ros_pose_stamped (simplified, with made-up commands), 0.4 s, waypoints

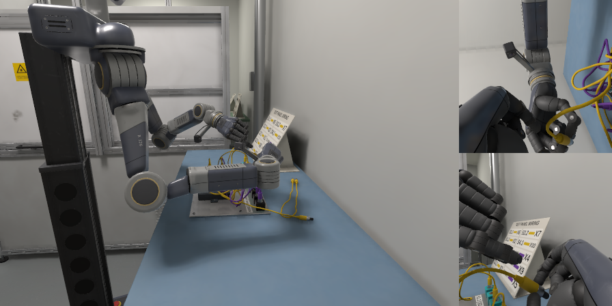R 497 -164 148, 5 86 -51, 76 30 58, 2, tips 18 34 106, 18 58 108, 7 45 63, -10 43 56, -22 42 51. L 465 -153 200, 74 -40 -55, 34 92 -20, 13, tips 15 -27 124, 15 -66 125, 6 -44 74, -10 -40 66, -22 -39 59. Base. Camera 100 -929 405, 34 90 -26, 93 -36 -1
right_pose: {position: {x: 0.4972, y: -0.1644, z: 0.1480}, orientation: {x: -0.373, y: -0.785, z: -0.459, w: 0.186}}
right_gripper: {position: 0.0021}
right_thumb: {thumb_x: 0.0176, thumb_y: 0.0342, thumb_z: 0.1064}
right_index: {index_x: 0.0184, index_y: 0.0578, index_z: 0.1077}
right_middle: {middle_x: 0.0065, middle_y: 0.0448, middle_z: 0.0625}
right_ring: {ring_x: -0.0102, ring_y: 0.0433, ring_z: 0.0556}
right_little: {little_x: -0.0221, little_y: 0.0420, little_z: 0.0511}
left_pose: {position: {x: 0.4649, y: -0.1527, z: 0.2003}, orientation: {x: 0.109, y: 0.873, z: -0.171, w: 0.444}}
left_gripper: {position: 0.0128}
left_thumb: {thumb_x: 0.0146, thumb_y: -0.0270, thumb_z: 0.1243}
left_index: {index_x: 0.0152, index_y: -0.0661, index_z: 0.1253}
left_middle: {middle_x: 0.0058, middle_y: -0.0435, middle_z: 0.0742}
left_ring: {ring_x: -0.0100, ring_y: -0.0399, ring_z: 0.0663}
left_little: {little_x: -0.0217, little_y: -0.0388, little_z: 0.0592}
base: {forward: 0.0000, left: 0.0000, turn_left: 0.000}

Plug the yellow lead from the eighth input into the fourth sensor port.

right_pose: {position: {x: 0.4972, y: -0.1643, z: 0.1481}, orientation: {x: -0.373, y: -0.785, z: -0.458, w: 0.186}}
right_gripper: {position: 0.0000}
right_thumb: {thumb_x: 0.0185, thumb_y: 0.0406, thumb_z: 0.1041}
right_index: {index_x: 0.0193, index_y: 0.0518, index_z: 0.1047}
right_middle: {middle_x: 0.0065, middle_y: 0.0447, middle_z: 0.0630}
right_ring: {ring_x: -0.0103, ring_y: 0.0435, ring_z: 0.0553}
right_little: {little_x: -0.0217, little_y: 0.0421, little_z: 0.0511}
left_pose: {position: {x: 0.4789, y: -0.1644, z: 0.1693}, orientation: {x: 0.111, y: 0.872, z: -0.175, w: 0.444}}
left_thumb: {thumb_x: 0.0147, thumb_y: -0.0269, thumb_z: 0.1243}
left_index: {index_x: 0.0150, index_y: -0.0665, index_z: 0.1253}
left_middle: {middle_x: 0.0057, middle_y: -0.0434, middle_z: 0.0742}
left_ring: {ring_x: -0.0100, ring_y: -0.0399, ring_z: 0.0665}
left_little: {little_x: -0.0212, little_y: -0.0388, little_z: 0.0589}
base: {forward: 0.0001, left: -0.0001, turn_left: 0.000}
